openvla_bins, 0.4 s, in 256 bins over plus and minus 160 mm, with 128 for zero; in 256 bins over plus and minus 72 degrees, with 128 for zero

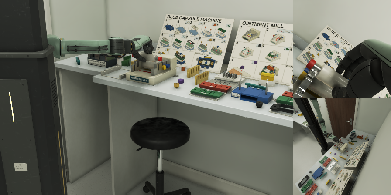R -4 -204 1719, 39 51 77, 42 -84 35, 28, tips 19 32 148, 31 79 150, 9 79 150, -14 52 67. Base. Camera 533, -1 -94 -35

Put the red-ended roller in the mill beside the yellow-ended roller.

128 144 134 128 128 128 29 128 128 128 128 128 128 128 128 128 128 128 128 128 128 128
